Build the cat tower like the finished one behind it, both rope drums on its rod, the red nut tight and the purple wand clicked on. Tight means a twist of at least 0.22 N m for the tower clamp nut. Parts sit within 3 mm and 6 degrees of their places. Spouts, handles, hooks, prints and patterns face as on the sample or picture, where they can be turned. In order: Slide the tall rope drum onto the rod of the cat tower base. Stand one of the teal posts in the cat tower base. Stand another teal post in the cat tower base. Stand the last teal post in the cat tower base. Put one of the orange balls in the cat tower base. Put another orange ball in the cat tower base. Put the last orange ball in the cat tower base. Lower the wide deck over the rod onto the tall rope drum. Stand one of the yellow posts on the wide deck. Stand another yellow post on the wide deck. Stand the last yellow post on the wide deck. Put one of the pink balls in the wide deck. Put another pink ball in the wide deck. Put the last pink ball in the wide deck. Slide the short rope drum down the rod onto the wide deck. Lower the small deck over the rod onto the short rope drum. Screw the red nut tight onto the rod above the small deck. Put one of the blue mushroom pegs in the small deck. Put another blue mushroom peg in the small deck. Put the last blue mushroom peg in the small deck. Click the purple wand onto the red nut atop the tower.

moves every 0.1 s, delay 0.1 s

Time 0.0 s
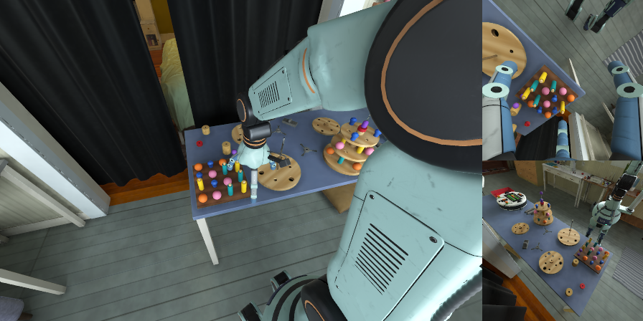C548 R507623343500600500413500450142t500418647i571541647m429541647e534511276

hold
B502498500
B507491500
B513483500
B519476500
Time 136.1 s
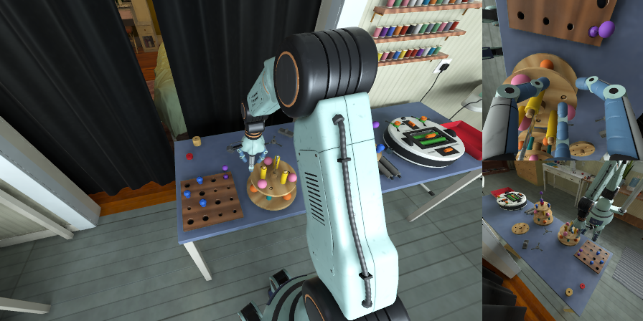C548 R510649380500600501509499600047t500468647i527516646m473516646e525531315

B536494500
B548493500
B555492501
B557491501
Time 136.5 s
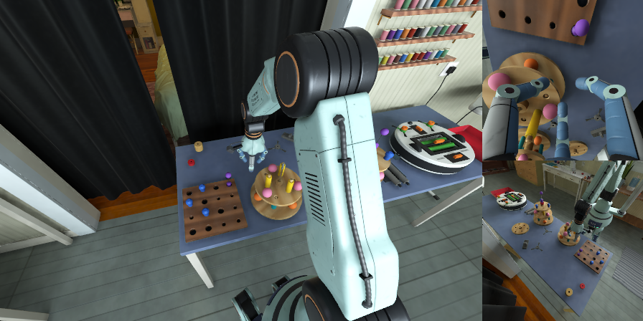C548 R510649381500600501509499600047t500468647i527516646m473516646e525531315

B554492500
B548493500
B538494500
B524496500
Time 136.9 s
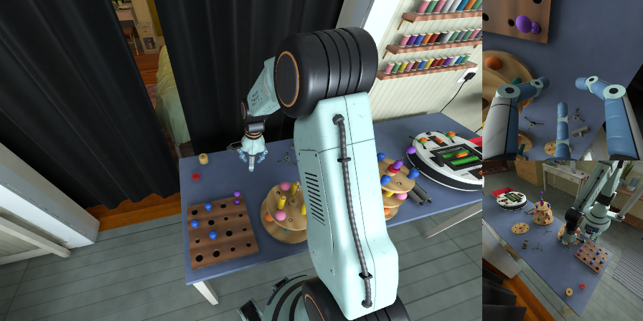C548 R510649380500600500509500600047t500468647i527516646m473516646e525531314

hold
hold
hold
hold
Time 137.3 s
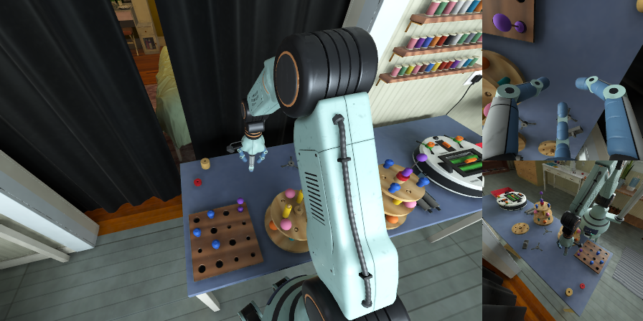C548 R510649380500600500509500600047t500468647i527516646m473516646e525531315

hold
hold
hold
hold
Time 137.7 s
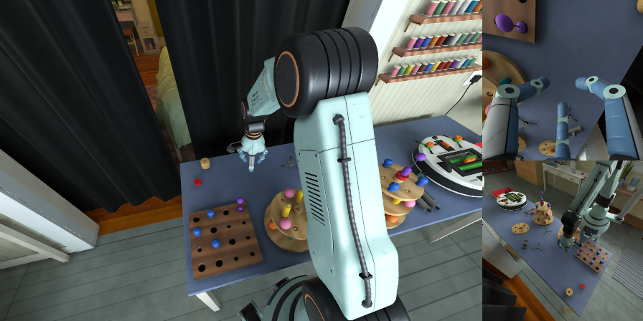C548 R510649380500600500509500600047t500468647i527516646m473516646e525531314

hold
R489504502
R477508504t500495500i505503500m495503500
R465513507
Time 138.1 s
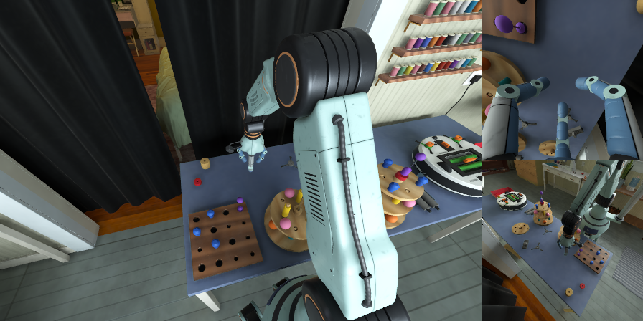C548 R508650381500600501509499600047t500468647i527516646m473516646e524532315

R456516509
R452518510i502501500
R451518510
R453518512
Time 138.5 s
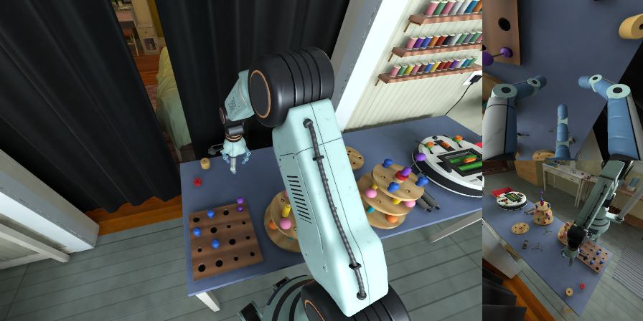C548 R490656385500600500509500600057t500463647i532519646m468519647e515540321

R453518516
R456518522
R460519527
R464518533
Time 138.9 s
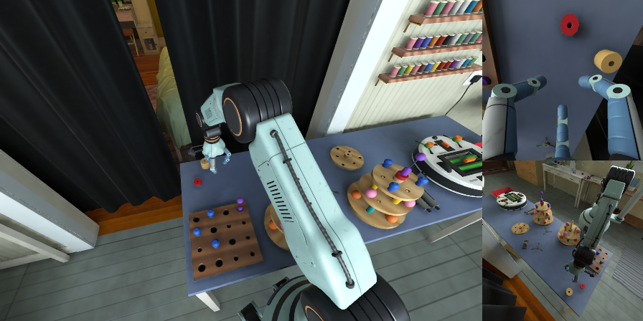C548 R470664392500600500509500600058t500463647i532519646m468519647e504555327

R470516536
R478513532
R486509523
R493504513
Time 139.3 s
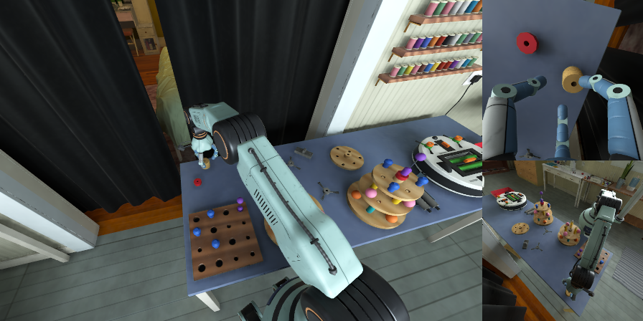C548 R457671406500600500509500600058t500463647i532519646m468519647e497579335

hold
hold
R501500500
hold
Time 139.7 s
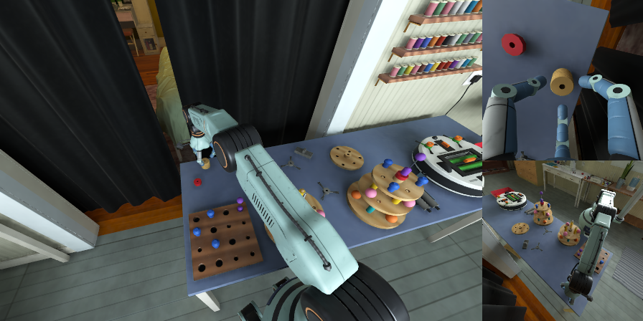C548 R455672409500600500509500600058t500463647i532519646m468519647e497586337

R500501500
R500507500
R500514500
R500515500
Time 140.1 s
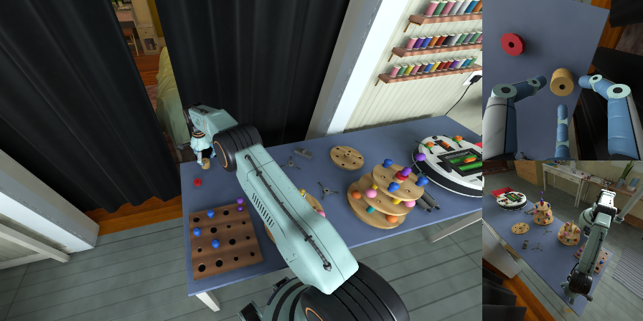C548 R455674409500600500509500600058t500463647i532519646m468519647e497587337

R500513500
R500508499
hold
hold
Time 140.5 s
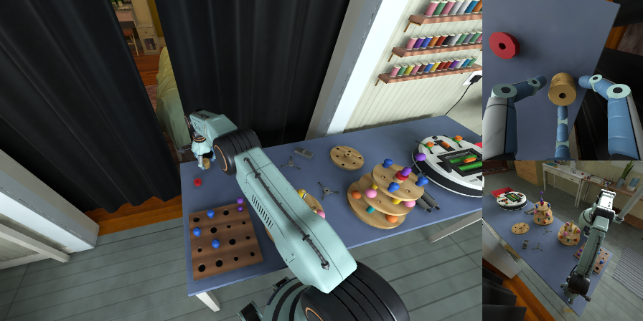C548 R455679409500600500509500600058t500463647i532519646m468519647e496590337

Rt500506500i496497500m504497500
hold
Rm504497500
Rt500506500i496498500m504498500
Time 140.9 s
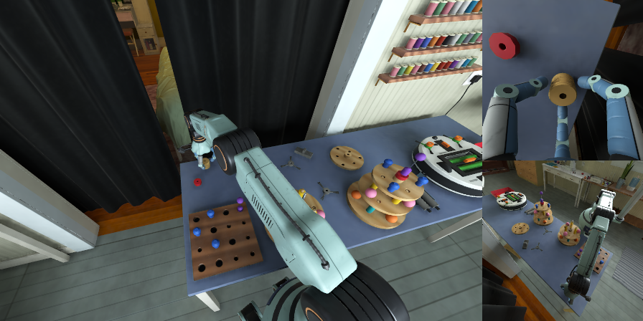C548 R455679409500600500509500600051t500467647i529517646m470517647e496590337

Rt500505500i496498500m504498500
Rt500506500i496498500m504498500
Rt500506500i496498500m504498500
Rt500506500i496498500m504498500
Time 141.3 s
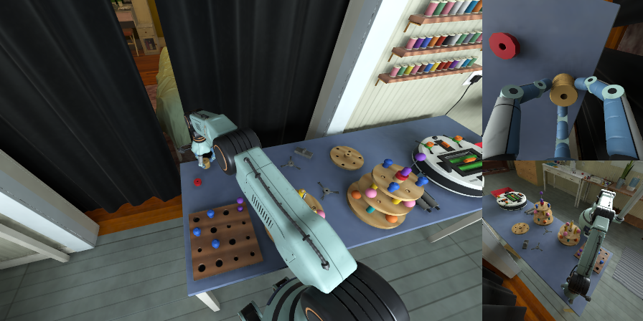C548 R455679409500600500509500600041t500474647i525515646m474515647e496590337

Rt500503499i497498499m503498499
R500500500500499500500t500506497i492495497m509495497
Rt500510495i487492494m514491494
Rt500511495i486492494m514491494
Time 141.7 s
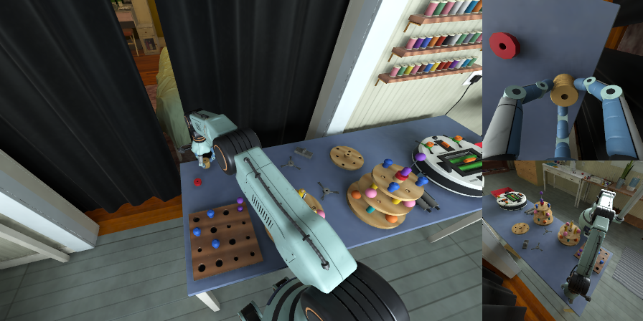C548 R455679409500600500509500600038t500476647i524514647m476515647e496590337

hold
Rm514491494
hold
Rt500509496
hold
R500499500
R499493496
R497486489
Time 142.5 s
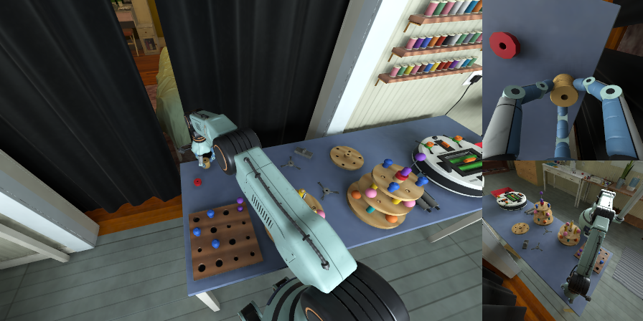C548 R455679409500600500508500600036t500476646i523513646m476514647e496590337

R492484474
R488485460
R486486454
R486486453
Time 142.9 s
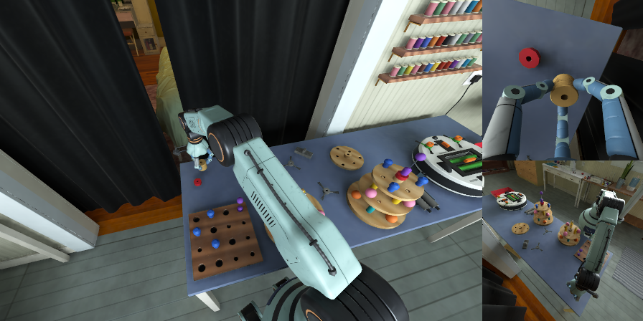C548 R451673398499600501509499600036t500476646i523513646m476514647e495574332

R488486454
R493484455
R510483468
R527482484i486494494
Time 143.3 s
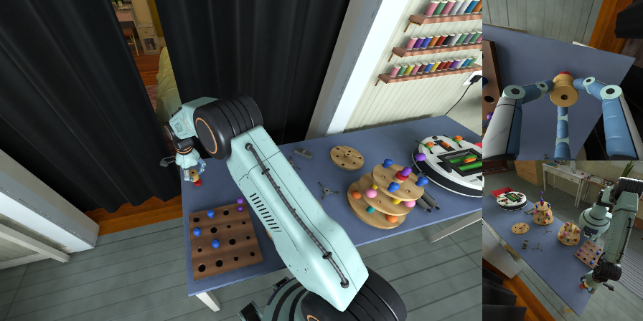C548 R446666378500600501508499600036t500476646i523513646m476514647e493556321

R538485504
R543490519
R543493525
R540494524
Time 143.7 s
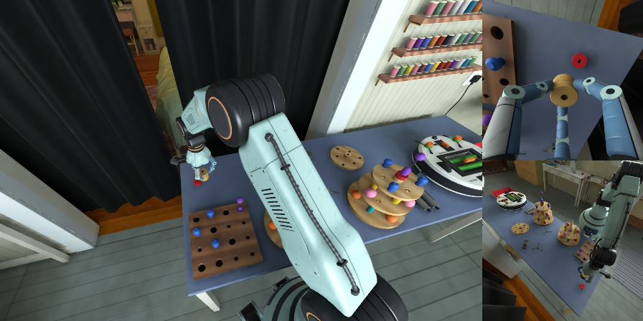C548 R461660378499600501509499600036t500476646i523514646m476514647e501547319

R532495520
R522497514
R511499507
R503500502
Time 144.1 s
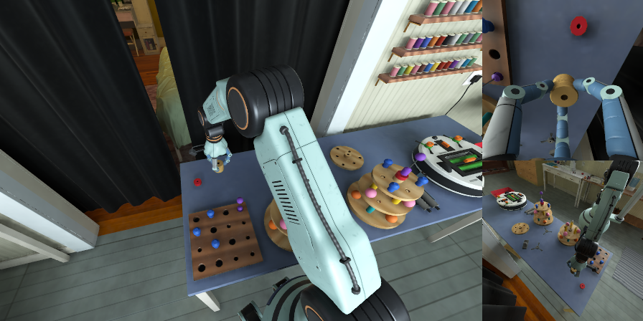C548 R475658386499600500509500600036t500476646i523514646m476514647e508546322

hold
hold
B499498500
Ri487494495m515492493 B496493500
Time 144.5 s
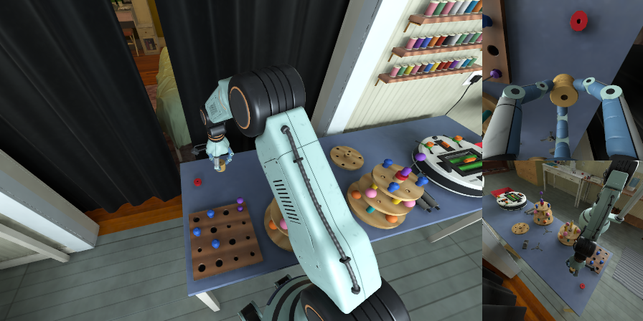C548 R476658387500600500509500600036t500476646i523514646m476514647e509546323

B493485500
R502499500 B490478500
B488472499
B487469499
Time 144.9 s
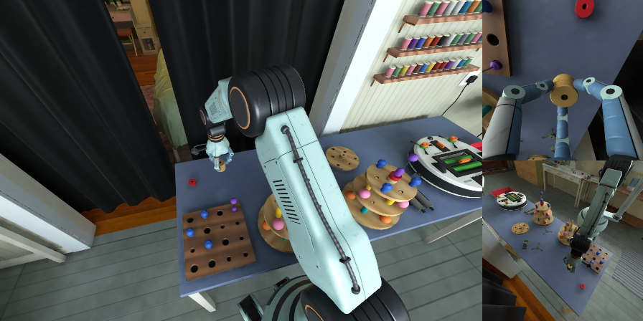C548 R476658387500600500509500600036t500476646i523514646m476514646e507546323

B486469500
B486470500
B488474500
B491479500
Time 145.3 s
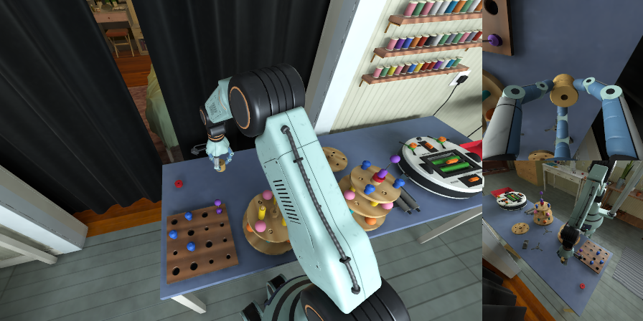C548 R476658387500600500509500600036t500476646i523514646m476514646e507546323

B494486500
B497494499
hold
hold
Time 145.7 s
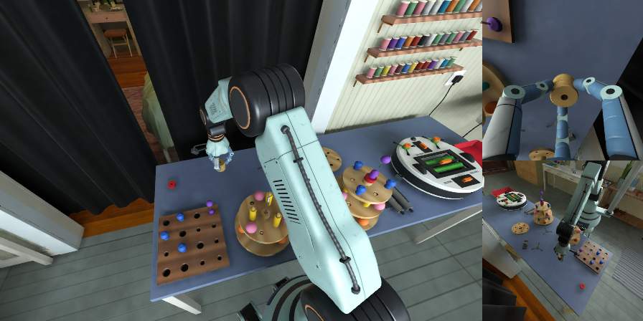C548 R476658387500600500509500600036t500476646i523514646m476514646e508546323

hold
hold
hold
hold
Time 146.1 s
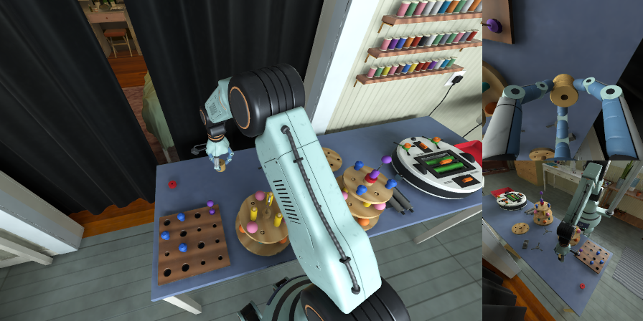C548 R476658387500600500509500600036t500476646i523514646m476514646e509546323

R506495492
R514489482
R522482473
R527477466500499500500
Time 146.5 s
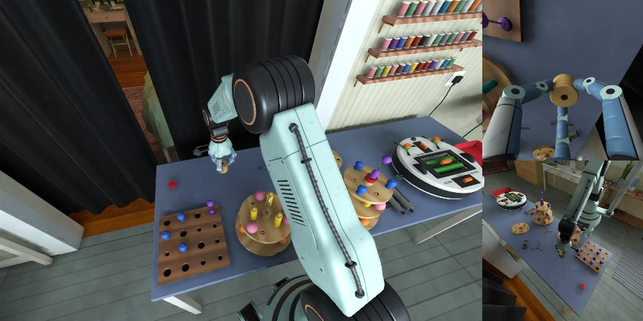C548 R480655382500600501509499600036t500476646i523514646m476514646e511542320

R529475463
R529476463500499499500
R529476463
R530475463
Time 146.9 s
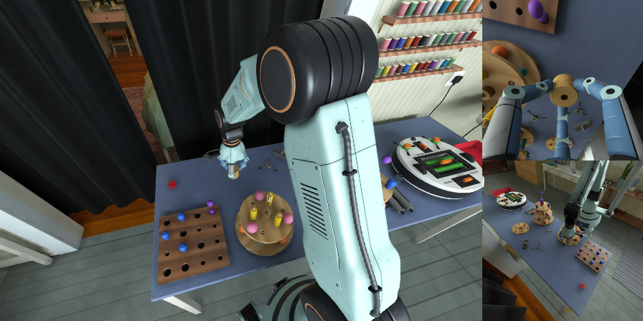C548 R493644366500600502507498600036t500476646i523514646m476514646e519527306

R530475462
R530475462499499499500
R530476463
R529476463
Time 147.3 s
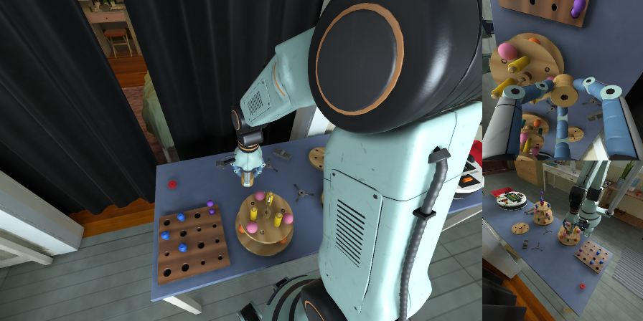C548 R506633349500600502506498600036t500476646i523514646m476514646e528516288

R529476463
R528477465500499499500
R523481472
R516486480
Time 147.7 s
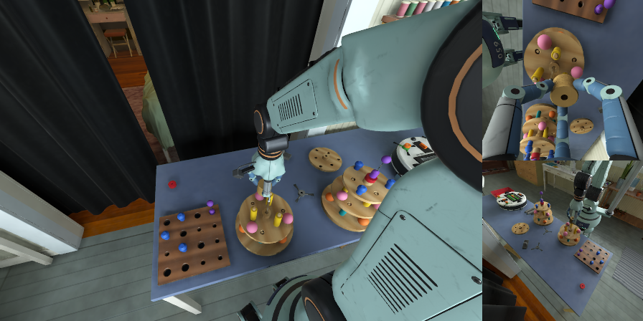C548 R518624334500600503506497600036t500476646i523514646m476514646e537510267

R508493489
R502498498
Rt500508497m515492493
hold
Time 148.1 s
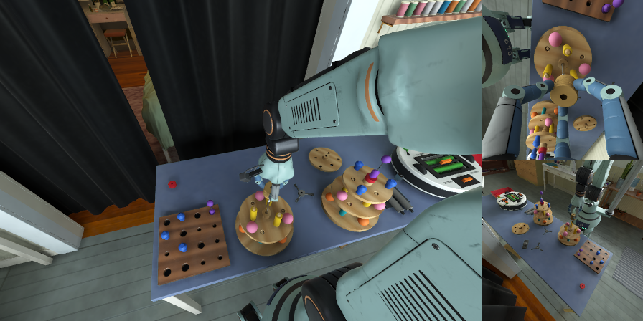C548 R521621330501600502505498600036t500477646i523514646m476514646e540509259

R500500500499500500500
R500503500497500499500
R500507501495500498500
R500510502496500498500
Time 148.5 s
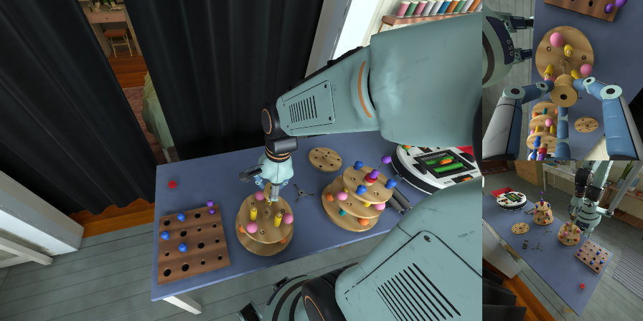C548 R521622330502600499505501600036t500477646i523513646m476514646e539509261

R500511501
R500513500
R500519498
R500526499i486496496
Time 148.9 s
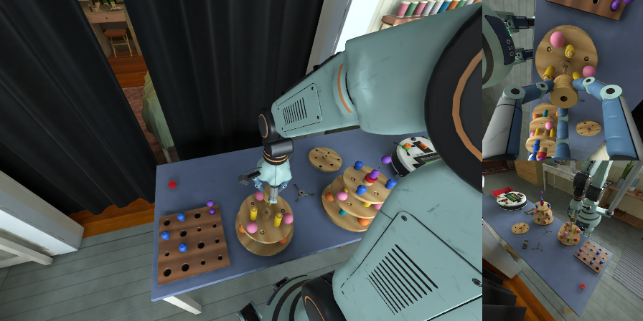C548 R521627330503600496506504600036t500477646i523513646m476514646e537510267

R500532500
R500535500
R500534500
R500527500
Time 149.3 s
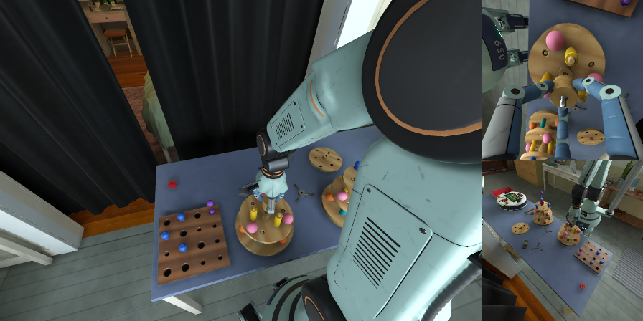C548 R521642330503600496506504600036t500477646i523513646m476514646e534512277

R500520500
R500514500i486497495m515491494
R500510500
R500505500
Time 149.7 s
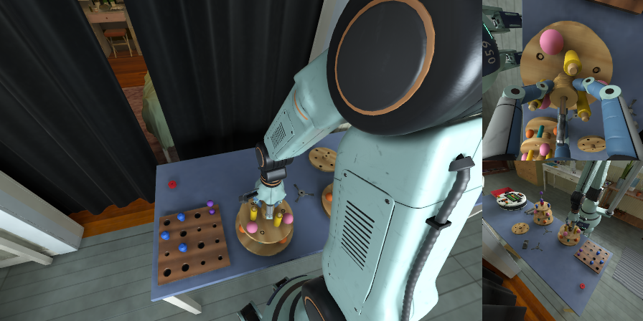C548 R521650330503600496506504600036t500477646i523513646m475514646e531514286

hold
hold
Rt500506498i490498496m512494495
Rt500502500i496499499m504498499
Rt500499500i501501500m499500500
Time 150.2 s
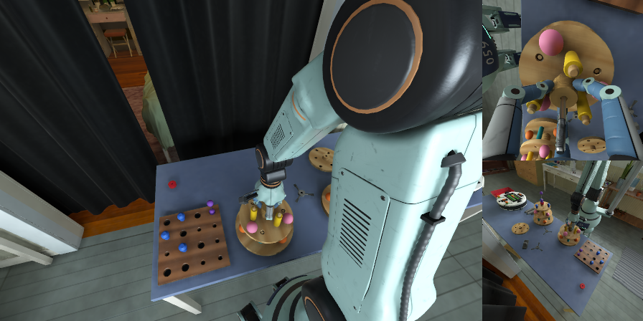C548 R521651330503600496506504600036t500477646i523513646m475514646e531515287

Rt500497500i503502500m497501500
Rt500495500i504503500m496502500
Rt500488500i508505500m492505500
Rt500490500i506503500m495504500
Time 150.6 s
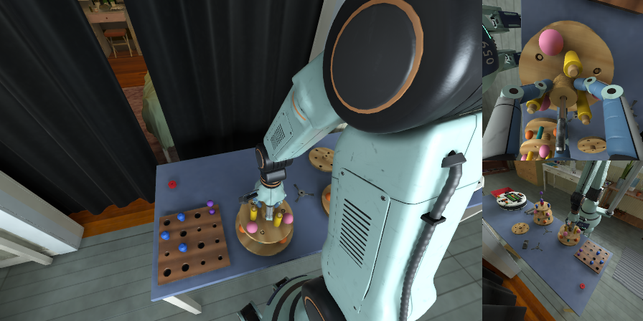C548 R521651330503600496506504600042t500473646i525515646m472515646e531515287

Rt500494500m498502500
R500499500
R500489500
R501477501
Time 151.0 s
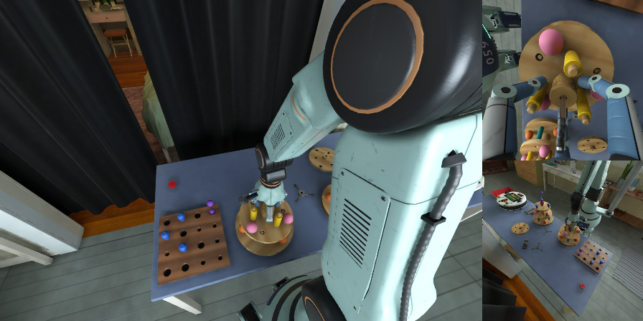C548 R521651330503600496506504600056t500464646i531518646m468518646e531515287

R506467505
R513465512
R523480524
R531499534500501500500t500504500i497498500m504498500
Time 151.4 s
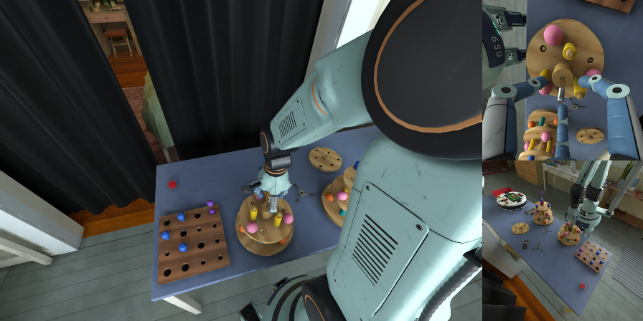C548 R524638333503600497506503600056t500464646i531518646m468518646e535511277

R535510538
R536512537501500500500
R536512536t500503499i496498499m504498499
R535512537501500500500t500500501i500501500m499500500
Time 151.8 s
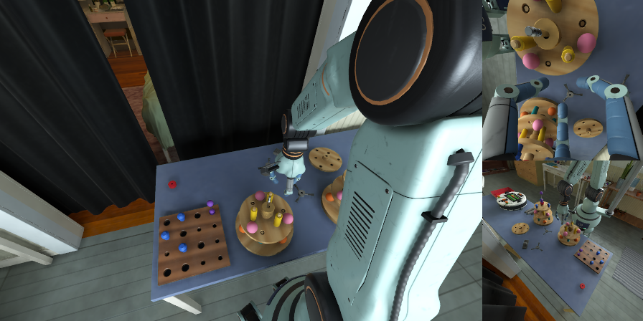C548 R539639348502600496506503600049t500468646i529516646m472517646e536515289

R535513538501501500500t500500501i500500501m500500501
R536513537t500499501i501500501
R535512536
R535512537501500500500
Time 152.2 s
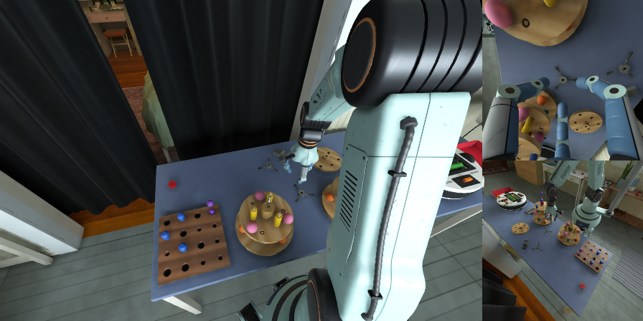C548 R555644364501600497507503600048t500468647i528516647m472516647e542522304

R535512537502500500500
R535513537
R536513537
R535512536501501500500
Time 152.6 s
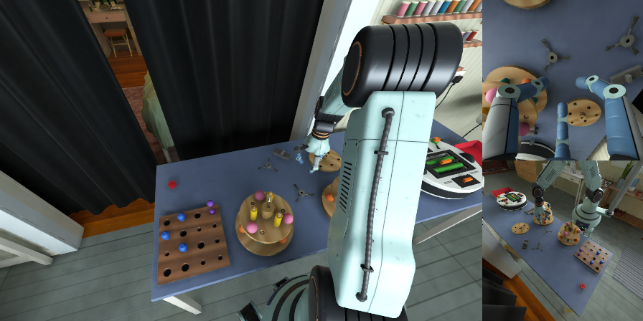C548 R570649380501600498507502600048t500468647i528516647m472516647e550531317

R535512536
R535512537
R535512537
R535512537502500500500
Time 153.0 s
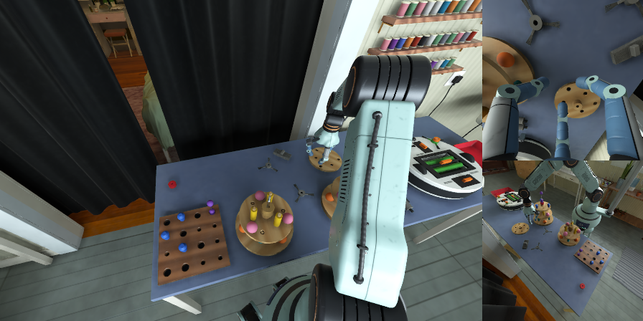C548 R586655396500600498508502600048t500468647i528516647m472516647e559545329

R535513537
R534516535501501500500
R530525531501501500500
R523533525
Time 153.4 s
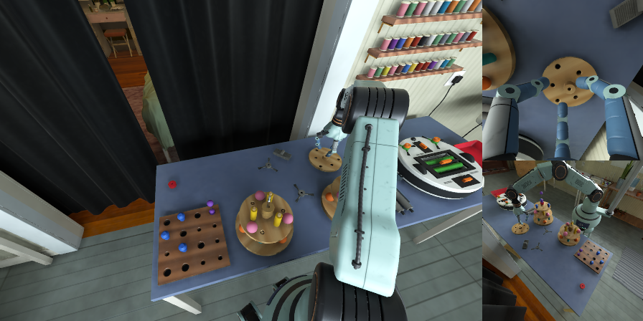C548 R602660412500600499508501600048t500468647i528516647m472516647e570565339

R513532515
R505526506
R501514502
R500505500501500500500
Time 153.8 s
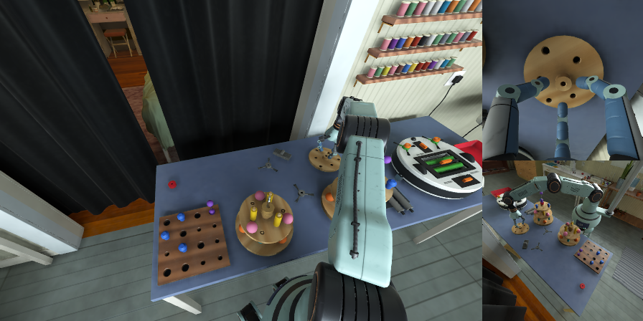C548 R608673419500600499508501600048t500468647i528516647m472516647e575584343

hold
hold
R500506501
R500512501501500500500
